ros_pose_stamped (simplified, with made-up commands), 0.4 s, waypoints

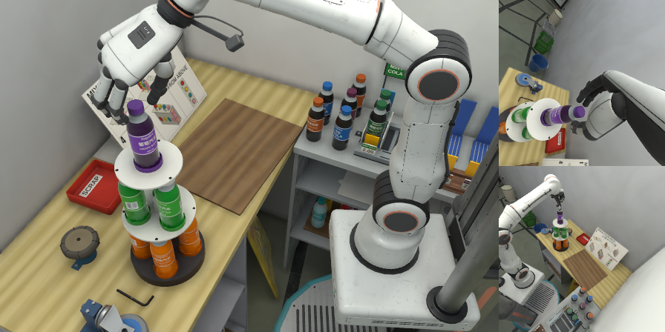R 615 -12 534, 24 -21 -95, 72 69 4, 50, tips 21 31 176, 33 102 178, 9 102 178, -14 57 94, -31 56 84. Camera 360 670 1125, 4 -67 -74, -100 -6 0
pose: {position: {x: 0.6152, y: -0.0119, z: 0.5340}, orientation: {x: 0.391, y: 0.906, z: -0.047, w: 0.156}}
gripper: {position: 0.0498}
thumb: {thumb_x: 0.0209, thumb_y: 0.0311, thumb_z: 0.1764}
index: {index_x: 0.0334, index_y: 0.1024, index_z: 0.1783}
middle: {middle_x: 0.0090, middle_y: 0.1021, middle_z: 0.1782}
ring: {ring_x: -0.0137, ring_y: 0.0570, ring_z: 0.0937}
little: {little_x: -0.0305, little_y: 0.0556, little_z: 0.0843}

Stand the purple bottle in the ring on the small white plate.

pose: {position: {x: 0.5786, y: -0.0114, z: 0.5759}, orientation: {x: 0.391, y: 0.906, z: -0.047, w: 0.156}}
gripper: {position: 0.0764}
thumb: {thumb_x: 0.0209, thumb_y: 0.0172, thumb_z: 0.1764}
index: {index_x: 0.0334, index_y: 0.1149, index_z: 0.1783}
middle: {middle_x: 0.0090, middle_y: 0.1149, middle_z: 0.1782}
ring: {ring_x: -0.0137, ring_y: 0.0570, ring_z: 0.0939}
little: {little_x: -0.0301, little_y: 0.0557, little_z: 0.0841}
